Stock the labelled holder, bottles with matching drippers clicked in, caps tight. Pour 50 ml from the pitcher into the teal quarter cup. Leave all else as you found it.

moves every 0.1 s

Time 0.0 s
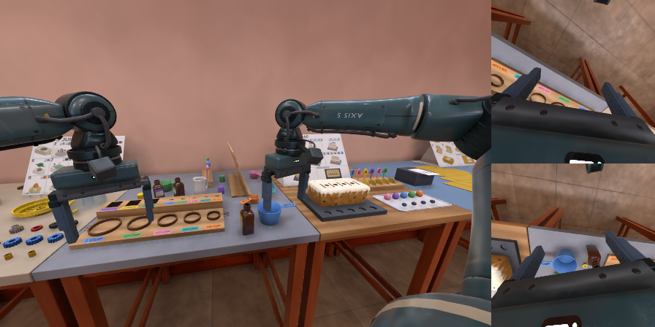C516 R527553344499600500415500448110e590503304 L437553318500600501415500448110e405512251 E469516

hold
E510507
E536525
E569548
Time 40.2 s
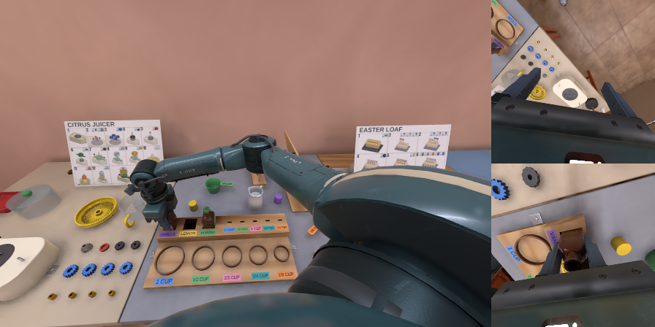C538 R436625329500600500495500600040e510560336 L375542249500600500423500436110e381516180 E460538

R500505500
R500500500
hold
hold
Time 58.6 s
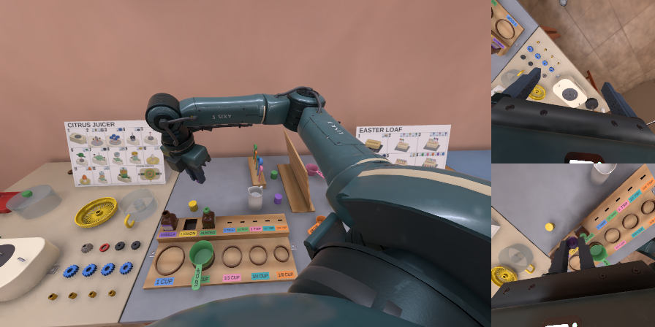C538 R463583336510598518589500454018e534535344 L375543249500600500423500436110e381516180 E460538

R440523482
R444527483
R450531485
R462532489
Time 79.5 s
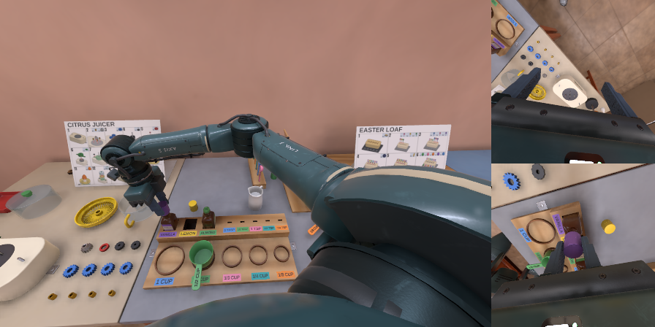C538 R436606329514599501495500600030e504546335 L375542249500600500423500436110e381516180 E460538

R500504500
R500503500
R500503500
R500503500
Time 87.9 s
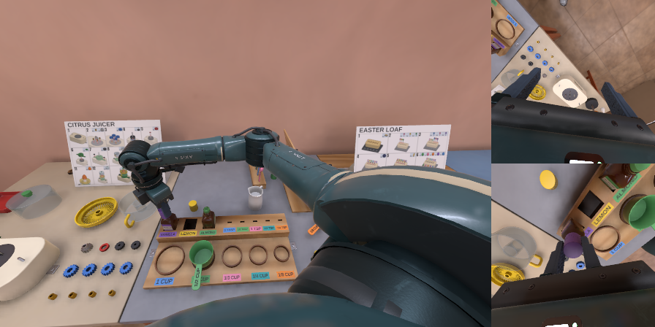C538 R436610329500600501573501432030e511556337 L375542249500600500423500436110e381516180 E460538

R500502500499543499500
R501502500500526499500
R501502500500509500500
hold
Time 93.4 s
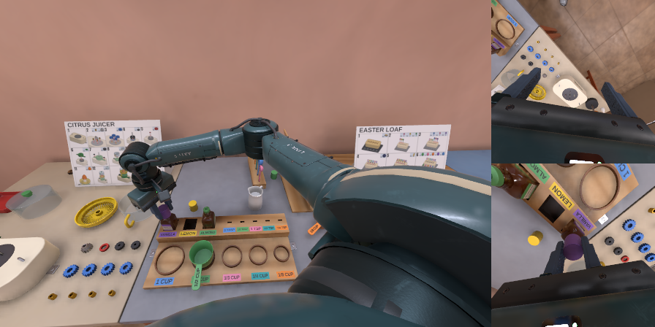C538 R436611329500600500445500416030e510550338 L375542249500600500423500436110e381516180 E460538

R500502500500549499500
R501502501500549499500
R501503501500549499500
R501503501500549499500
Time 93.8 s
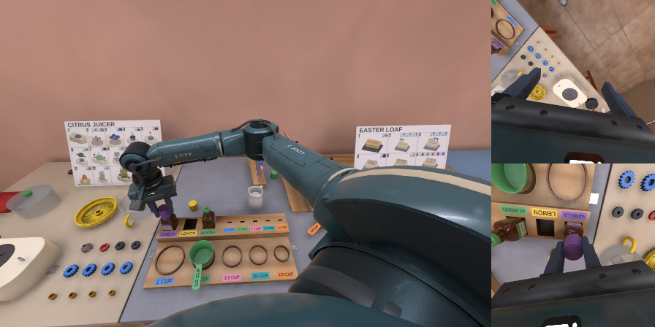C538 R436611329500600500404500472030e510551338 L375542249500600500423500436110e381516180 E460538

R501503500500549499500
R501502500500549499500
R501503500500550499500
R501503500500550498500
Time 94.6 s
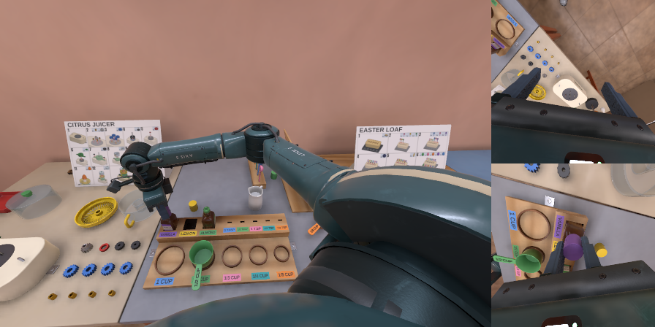C538 R436611329499600500459499591030e511553338 L375542249500600500423500436110e381516180 E460538

R501503500499549498500
R501503500499549498500
R501503499499549499500
R501502499500550499500
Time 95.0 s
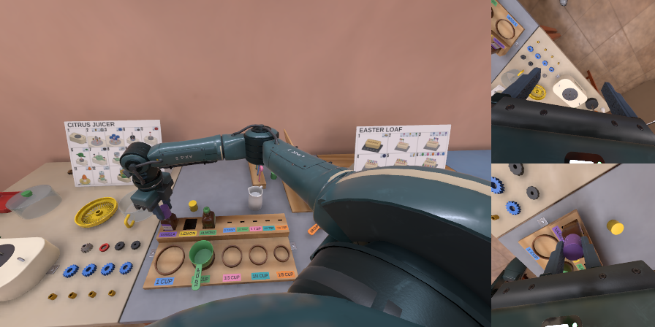C538 R436611329499600501528500596030e511554337 L375542249500600500423500436110e381516180 E460538

R501502499499550499500
R501503499499549499500
R501503499499548499500
R501502499499549499500
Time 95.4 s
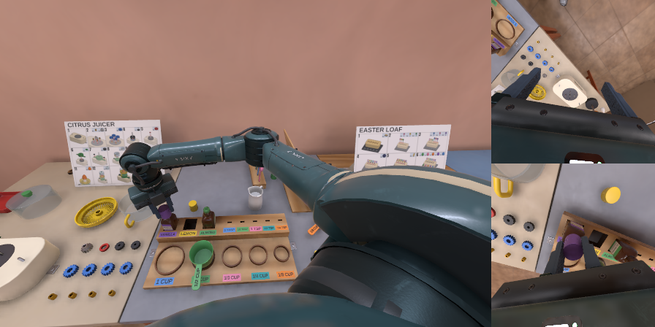C538 R436612329500600501584499554030e511555337 L375542249500600500423500436110e381516180 E460538

R501502499499549499500
R500502499499549500500
R500502499499549500500
R500502499499549500500
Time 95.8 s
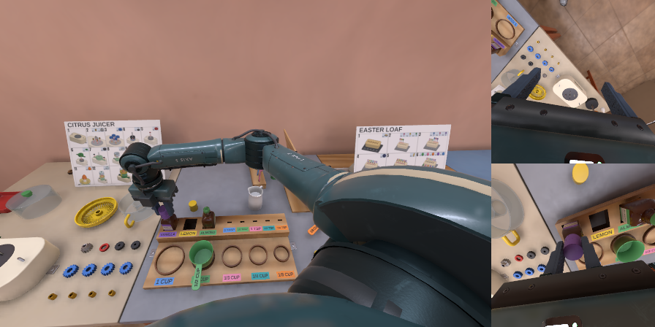C538 R436612329500600501599500485030e511557337 L375542249500600500423500436110e381516180 E460538

R500502499499549500500
R500502499499549500500
R500502499499549500500
R499502500500548500500
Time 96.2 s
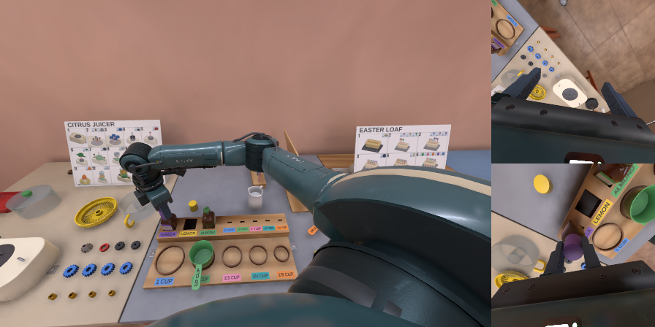C538 R436612329501600500565500424030e511559336 L375542249500600500423500436110e381516180 E460538

R499502500500548500500
R500502500499537500500
R500502500
R500502500500504500500
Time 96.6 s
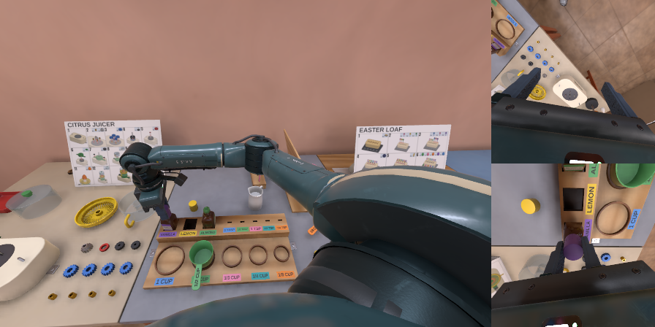C538 R436612329501600500529500404030e511561336 L375542249500600500423500436110e381516180 E460538

R500502500500501500500
hold
R500502500500500501510
hold
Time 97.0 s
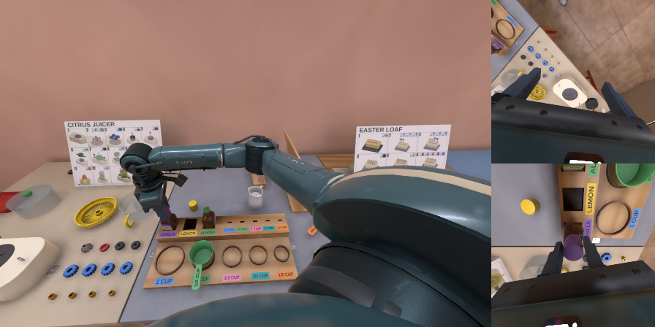C538 R436612329500600500528500404039e511561336 L375542249500600500423500436110e381516180 E460538

hold
hold
R500500500500498500500
R500500500500482500500
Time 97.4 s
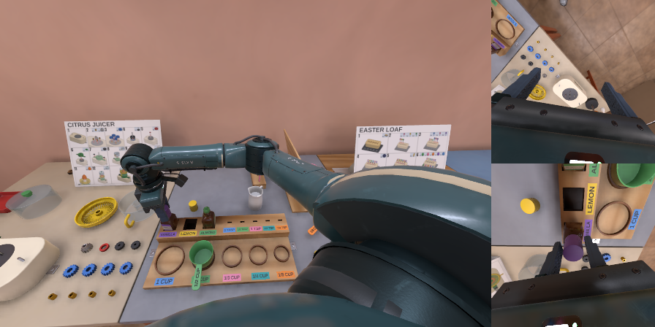C538 R436612329500600500532500405040e511561336 L375542249500600500423500436110e381516180 E460538

R500500500500464500500
R500500500500455500500
R500500500500453500500
R500500500499452500500
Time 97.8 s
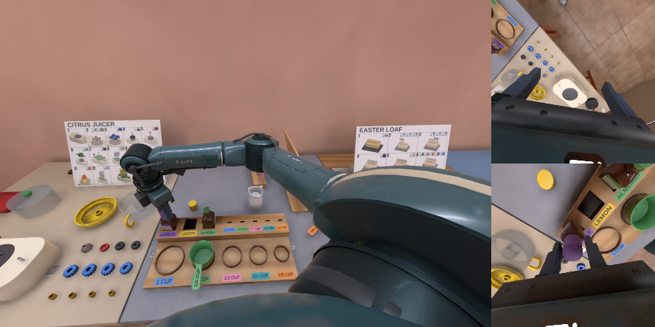C538 R436612329500600500583500445040e511559336 L375542249500600500423500436110e381516180 E460538

R500500500499452500500
R500500500500452501500
R500500500500452501500
R500500500500452501500
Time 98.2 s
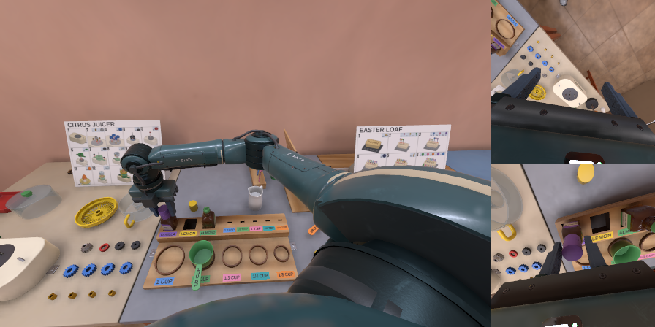C538 R436612329500600500599500512040e511557337 L375542249500600500423500436110e381516180 E460538

R500500500500453500500
R500500500500453500500
R500500500500452501500
R500500500500452501500
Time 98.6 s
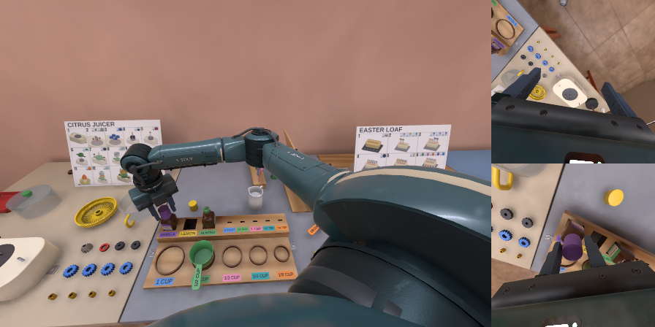C538 R436612329500600500568500573040e511556337 L375542249500600500423500436110e381516180 E460538

R500500500500452500500
R499500500500458500500
R499501500500476500500
R500502500500492500460
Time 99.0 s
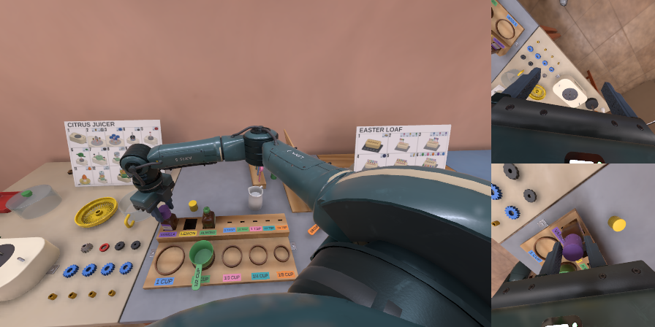C538 R436613329501600500526500596040e510555337 L375542249500600500423500436110e381516180 E460538

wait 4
R500502500
hold
R500503500
hold
hold
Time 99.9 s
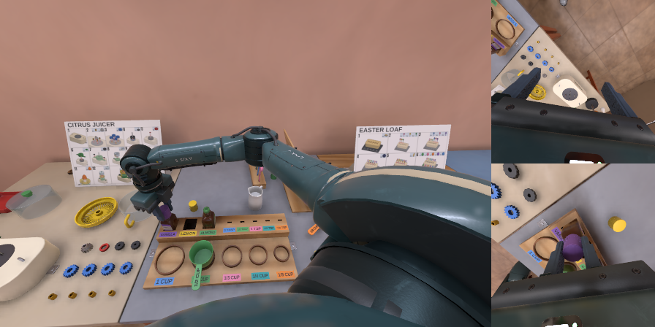C538 R436613329501600500526499596030e510555337 L375542249500600500423500436110e381516180 E460538

R501503500499506500500
R501503500500523500500
R500503500500539500500
R500503500500546500500
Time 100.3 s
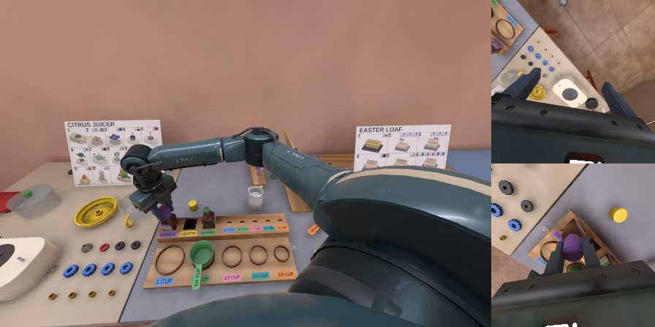C538 R436613329500600500554500584030e511556337 L375542249500600500423500436110e381516180 E460538

R500502500500547499500
R500502500500548499500
R501502500500548500500
R501503500500548500500
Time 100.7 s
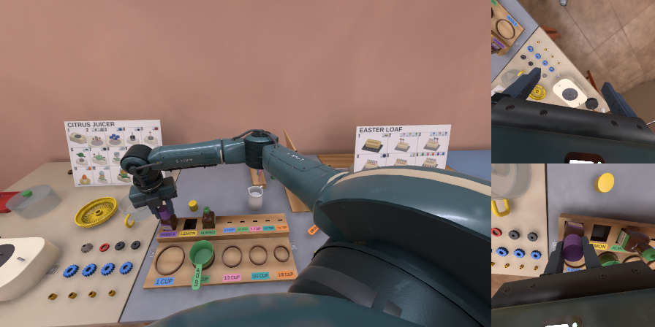C538 R436613329500600500595500531030e511557337 L375542249500600500423500436110e381516180 E460538

R501502500500548499500
R501502500500548499500
R500500500500500500500
hold
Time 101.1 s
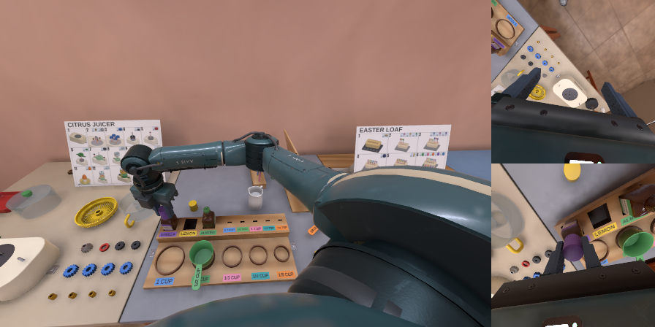C538 R436613329500600500599500489030e511558336 L375542249500600500423500436110e381516180 E460538

hold
hold
hold
R500500500500500500510
hold
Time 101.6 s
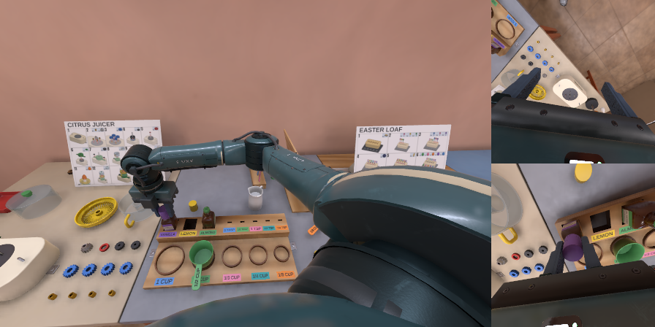C538 R436613329500600500600500498034e511558336 L375542249500600500423500436110e381516180 E460538

hold
hold
hold
R500497500
R500492500
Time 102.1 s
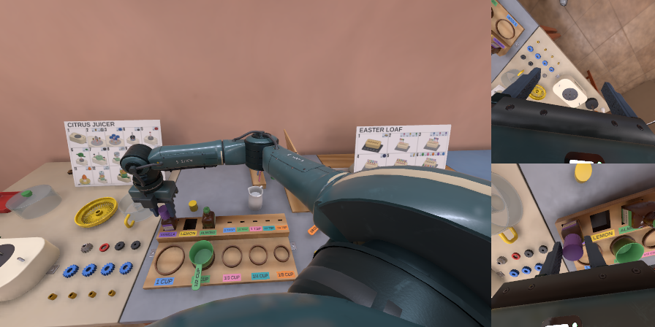C538 R436612329500600500600500498040e511558336 L375542249500600500423500436110e381516180 E460538

R500485501
R500478501
R512477509
R532481523500499500500
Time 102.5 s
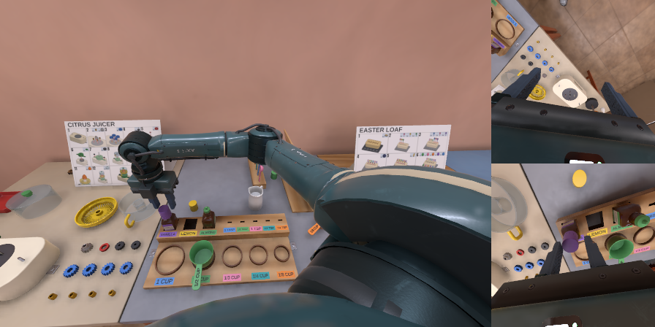C538 R440604332500600500600500498040e513554338 L375543249500600500423500436110e382516180 E460538

R548489535
R556497540500498500500
R558502540500497500500
R558504540500497500500
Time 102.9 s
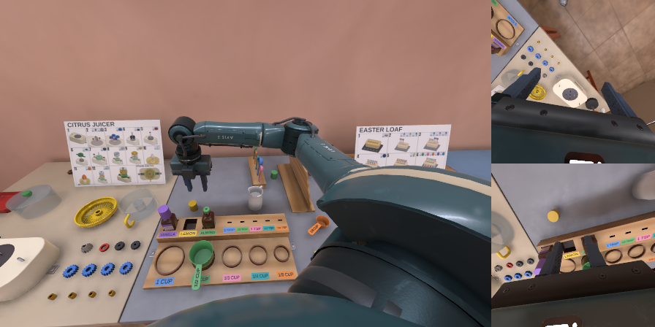C538 R463602348499600500600501502040e536553344 L375542249500600500423500436110e381516180 E460538

R558503541500497499500
R558503542500497499500
R558503542500497500500
R558503541500497500500
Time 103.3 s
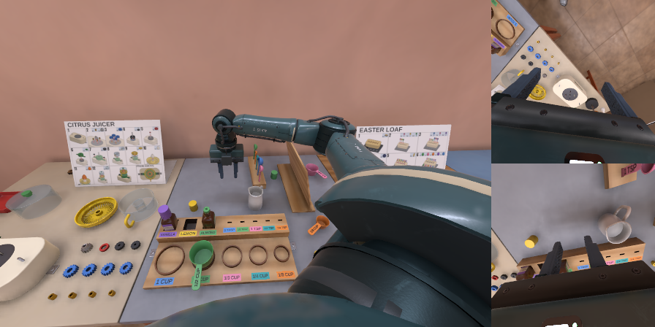C538 R488604366499600500600501506040e558551343 L375542249500600500423500436110e381516180 E460538

R557501540500497499500
R556501540500498499500
R550500536500498500500
R542500530
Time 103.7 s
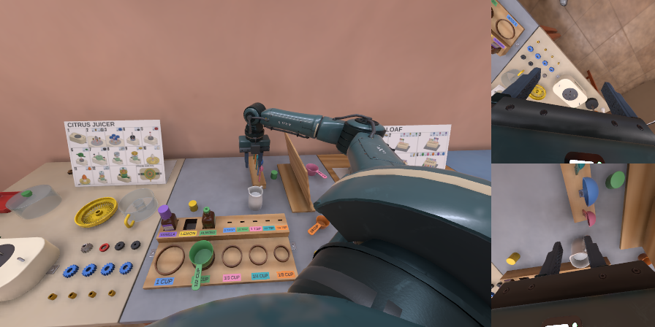C538 R510604382499600499600501510040e571549339 L375542249500600500423500436110e381516180 E460538

R531500522
R521500515501500499500
R511500508
hold
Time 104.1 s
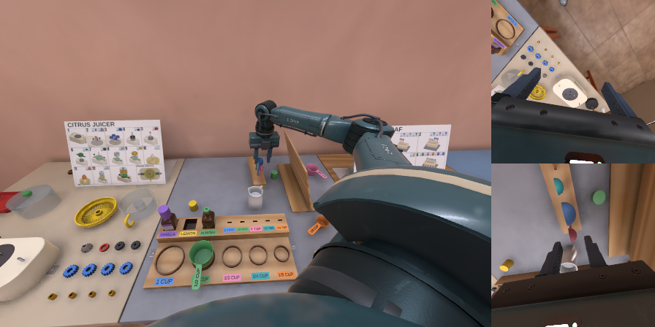C538 R518604387500600500600500510040e575549337 L375542249500600500423500436110e381516180 E460538

hold
R499501500
R498508500500499500500
R497517500
R498525500
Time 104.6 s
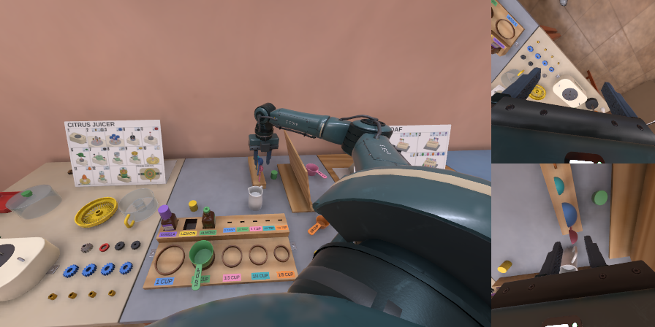C538 R518607387500600500599500511040e574550337 L375542249500600500423500436110e381516180 E460538

R499529500e497504501
R500525500
R500516500
R500508499
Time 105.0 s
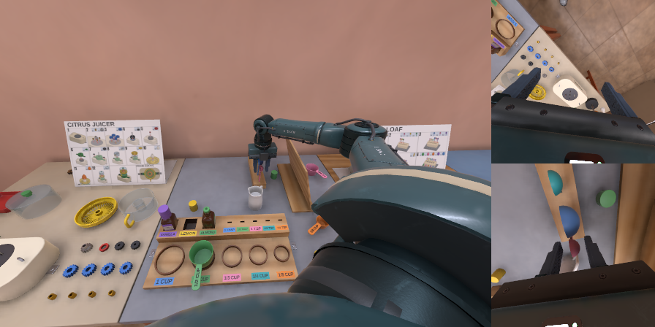C538 R517617387500600500599500511040e573552338 L375542249500600500423500436110e381516180 E460538

hold
R500500500
hold
R500500500500500500460
hold
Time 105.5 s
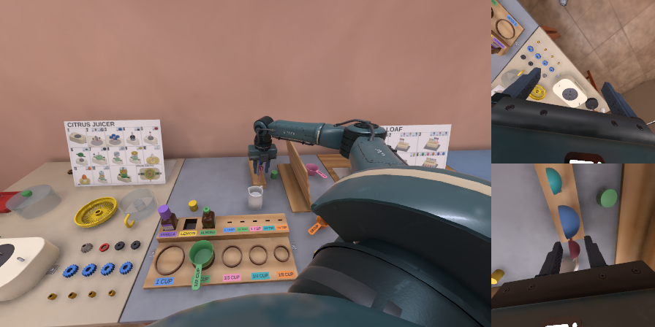C538 R517618387500600500599500511036e573552338 L375542249500600500423500436110e381516180 E460538

hold
hold
hold
hold
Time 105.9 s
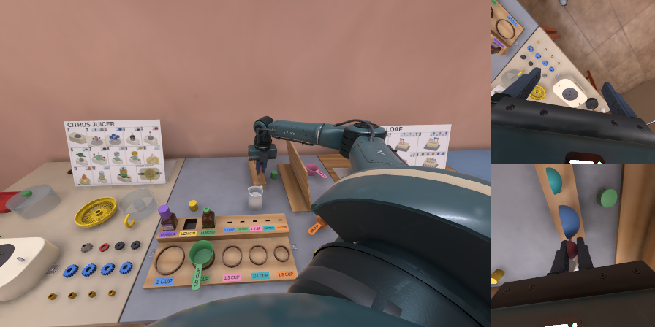C538 R517618387500600500599500511015e573552338 L375542249500600500423500436110e381516180 E460538

R500499500
R500495500
R500489500
R500480501
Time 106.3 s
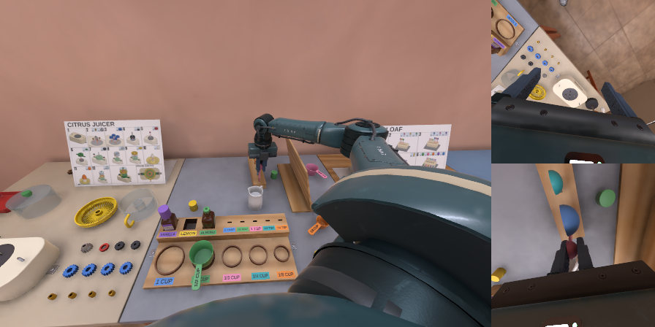C538 R517615387500600500599500511015e573551338 L375542249500600500423500436110e381516180 E460538

R500471499499498500500
R498459488500489500500
R496452476500478500500
R494457464500469500500
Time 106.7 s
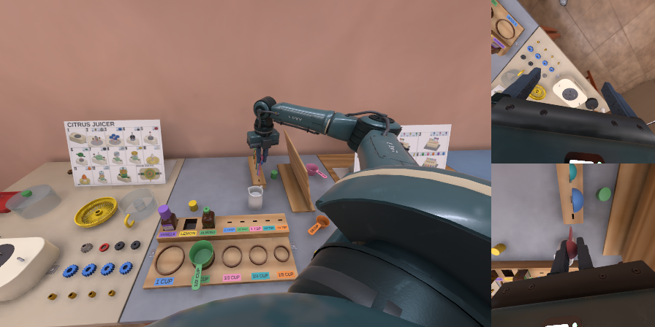C538 R516597381500600501595500532015e577547336 L375542249500600500423500436110e381516180 E460538

R493467456499463500500
R493479452499461499500
R493488451499460500500
R492498451499460500500
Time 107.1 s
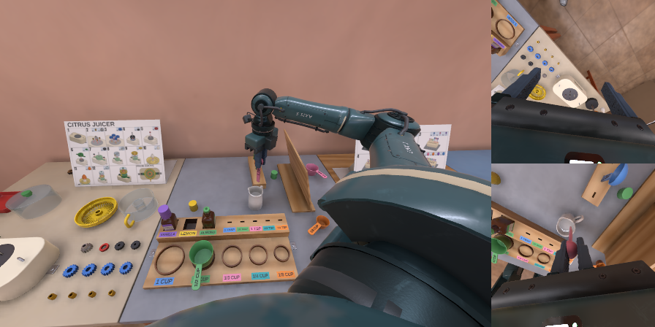C538 R513589361500600501562500578015e582544333 L375542249500600500423500436110e381516180 E460538

R492505451499460500500
R492514450499461500500
R493522451499464500500
R494528460499471500500
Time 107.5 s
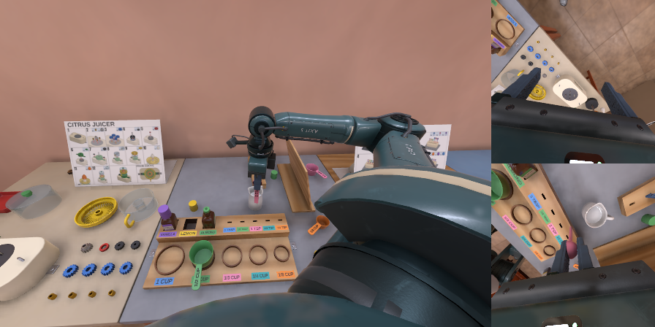C538 R510596340500600501512499599015e585545332 L375542249500600500423500436110e381516180 E460538

R496529472499479500500
R498525484499487500500
R499518492499493500500
R499509497
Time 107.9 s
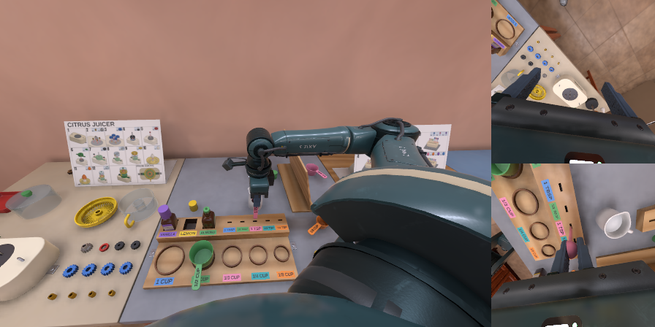C538 R509605334501600500495500600015e584548332 L375542249500600500423500436110e381516180 E460538

R499503500500499501500
hold
hold
hold
R500502500
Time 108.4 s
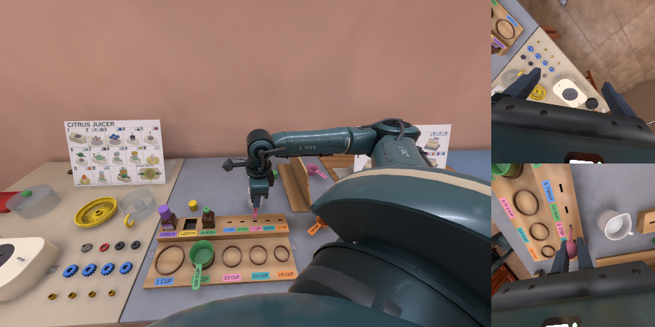C538 R509606334500600500495500600015e584548332 L375542249500600500423500436110e381516180 E460538

R500505499e498497501
R500506499500500499500
R500504500
R500504500
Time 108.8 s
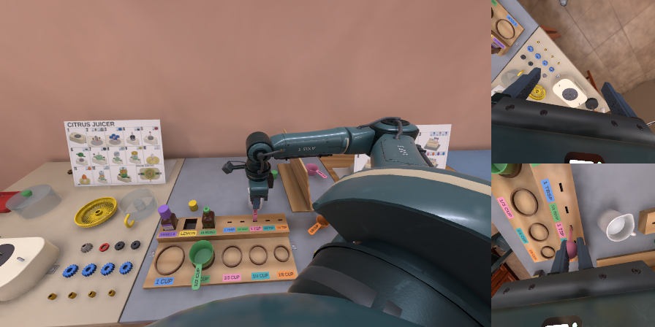C538 R509608334501600500495500600015e584547332 L375542249500600500423500436110e381516180 E460538

R500504500
R500503500
R500504500
R500505500
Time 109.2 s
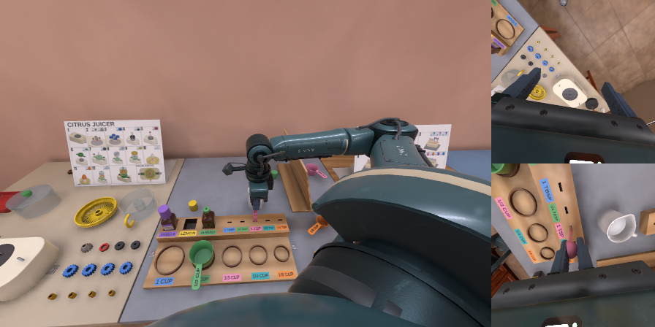C538 R509609334501600500495500600015e584548332 L375542249500600500423500436110e381516180 E460538

R500506500
R500506500
R500506500
R500506500
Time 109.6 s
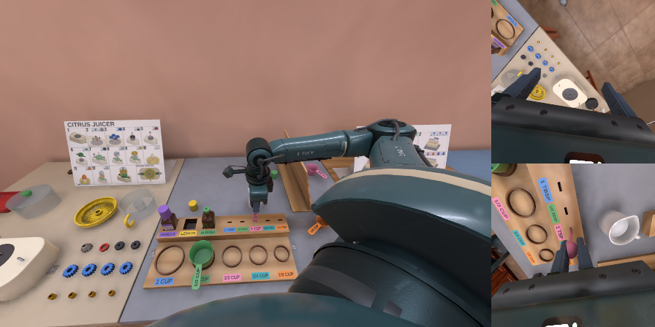C538 R509612334501600500495500600015e584548332 L375542249500600500423500436110e381516180 E460538

R500506499
R500505499
R500505500
R500506500
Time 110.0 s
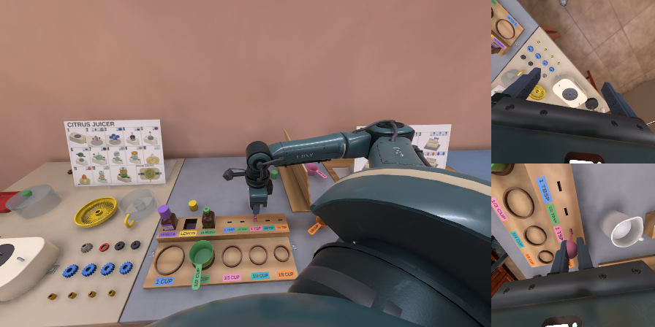C538 R509614334501600500495500600015e583549333 L375542249500600500423500436110e381516180 E460538

R500505500
R500503500
R500504500
R500505500
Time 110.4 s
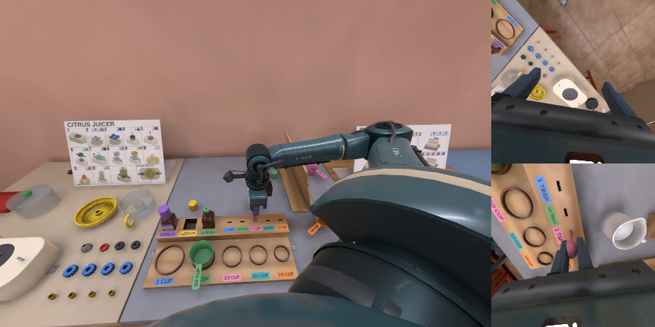C538 R509616334501600500495500600015e583550333 L375542249500600500423500436110e381516180 E460538

hold
R500500500
hold
hold
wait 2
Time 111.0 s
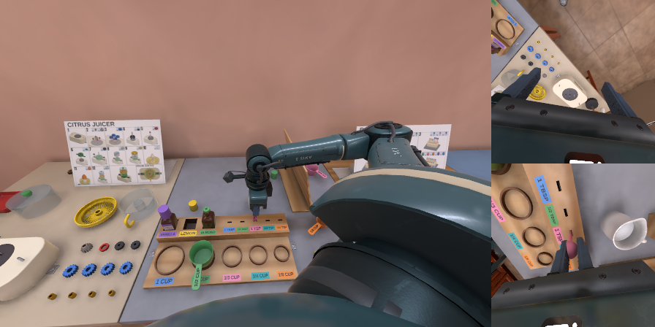C538 R509616334501600500495500600015e583550333 L375542249500600500423500436110e381516180 E460538

hold
R500500500500500500511
hold
hold
hold
